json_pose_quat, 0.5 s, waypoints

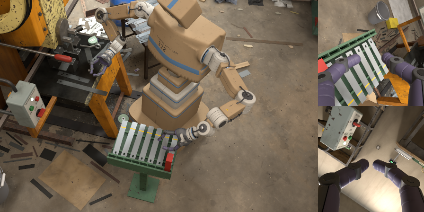R 473 -231 219, 97 25 -3, -23 84 -49, 5, tips 0 -11 146, 0 10 147. L 552 379 278, 54 -57 -62, -5 -75 65, 31, tips 0 24 146, 0 -24 146. Base. Camera 1136 798 1655, -44 -35 -83, -68 73 5
{"right": {"position": [0.473, -0.231, 0.219], "rotation": [0.691, -0.266, 0.666, -0.090], "gripper": 0.005, "thumb": [0.000, -0.011, 0.146], "index": [0.000, 0.010, 0.147]}, "left": {"position": [0.552, 0.379, 0.278], "rotation": [0.342, 0.896, 0.076, 0.272], "gripper": 0.031, "thumb": [0.000, 0.024, 0.146], "index": [0.000, -0.024, 0.146]}, "base": [0.000, 0.000, 0.000]}

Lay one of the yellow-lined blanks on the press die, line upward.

{"right": {"position": [0.480, -0.240, 0.214], "rotation": [0.689, -0.265, 0.669, -0.088]}, "left": {"position": [0.559, 0.369, 0.279], "rotation": [0.338, 0.899, 0.074, 0.270], "gripper": 0.032, "thumb": [0.000, 0.025, 0.146]}, "base": [-0.017, -0.032, -0.050]}
